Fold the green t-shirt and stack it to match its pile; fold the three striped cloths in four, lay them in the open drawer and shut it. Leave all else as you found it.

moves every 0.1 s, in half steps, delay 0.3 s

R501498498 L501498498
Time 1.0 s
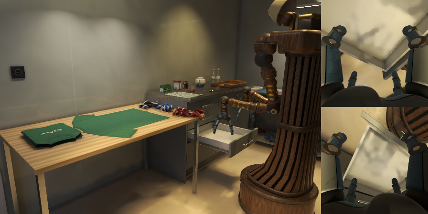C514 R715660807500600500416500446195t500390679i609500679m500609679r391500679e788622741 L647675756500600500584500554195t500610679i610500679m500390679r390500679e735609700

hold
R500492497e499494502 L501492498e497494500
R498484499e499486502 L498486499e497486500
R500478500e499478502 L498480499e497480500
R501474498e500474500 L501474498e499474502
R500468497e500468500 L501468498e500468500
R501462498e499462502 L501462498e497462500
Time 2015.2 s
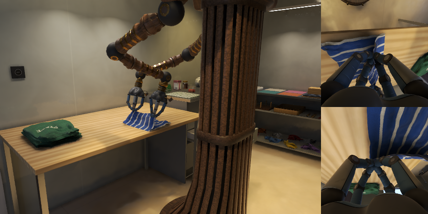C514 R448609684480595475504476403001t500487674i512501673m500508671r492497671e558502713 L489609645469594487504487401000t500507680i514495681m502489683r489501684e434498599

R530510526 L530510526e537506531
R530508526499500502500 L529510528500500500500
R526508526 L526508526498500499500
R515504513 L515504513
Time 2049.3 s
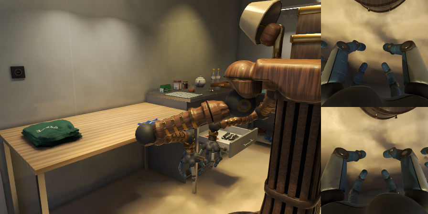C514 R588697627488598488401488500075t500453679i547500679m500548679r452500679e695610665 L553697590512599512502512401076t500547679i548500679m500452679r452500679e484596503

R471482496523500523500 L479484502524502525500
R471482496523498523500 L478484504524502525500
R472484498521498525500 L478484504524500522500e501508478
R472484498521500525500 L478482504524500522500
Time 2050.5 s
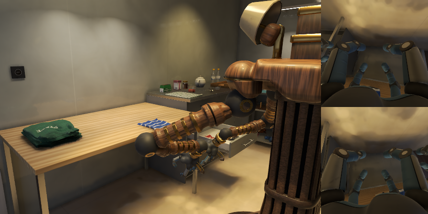C514 R569686628443577529418446483075t500453679i548500679m500548679r452500679e702623653 L537686595470577556485554417076t500547679i548500679m500452679r452500679e485602488

R472484498523498523500 L478486504525500523500
R474486499523500523500 L478486504525500523500
R473486500521500525500 L477486505524502525500e506514495
R477486505523498523500 L481486509523502523500e508514503
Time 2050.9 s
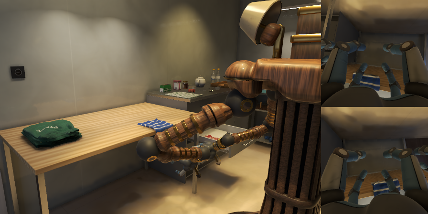C514 R561682628429557541431434471075t500453679i548500679m500548679r452500679e703630646 L531682597457557570473566430076t500547679i548500679m500452679r452500679e487606484

R481486509523498523500 L485486514523502523500e511520508
R483486510523498523500 L488486516523502523500e514522512
R485486511523498523500 L488486516523500523500
R485486511523498523500 L488486516522500521500
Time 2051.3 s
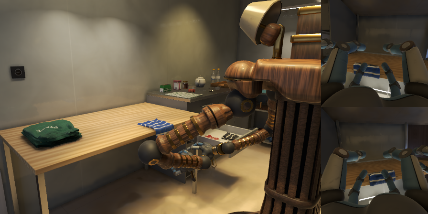C514 R555679629421538548442429460075t500453679i548500679m500548679r452500679e703636640 L526679598450538578461571441076t500547679i548500679m500452679r452500679e489609482

R484486513523498523500 L488486516521502522500
R484486513524498522500 L488486516523502523500
R484486513524498522500 L488486516523502523500
R484484513521498522500 L487486515521502522500
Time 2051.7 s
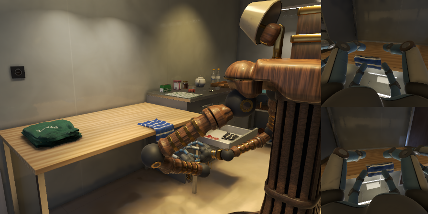C514 R551674632415512552457428445075t500453679i548500679m500548679r452500679e703639636 L522674603446512583446572455076t500547679i548500679m500452679r452500679e492614485

R484484513521498522500 L486486517521502522500
R484486513523498523500 L487486518523502523500
R482486512523498523500 L487484518524502522500e520526517
R482486512523498523500 L487484518522502521500e525532503
